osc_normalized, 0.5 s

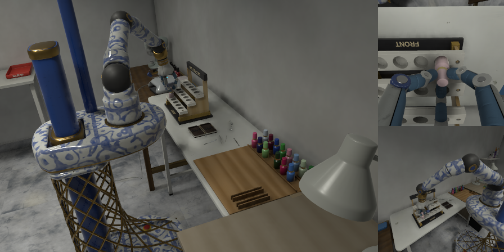R 379 486 122, 15 1 -99, 50 86 8, 18, tips 0 -15 146, 16 10 146, -14 9 146. Base. Camera -36 -1220 778, 25 85 -46, 94 -32 -9

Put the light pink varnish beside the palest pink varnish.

[-0.051, -0.270, 0.212, 0.000, 0.000, 0.000, 0.52, 0.000, -0.060, 0.001, 0.031, 0.018, 0.000, -0.041, 0.022, 0.001, 0.000, 0.000, 0.000]
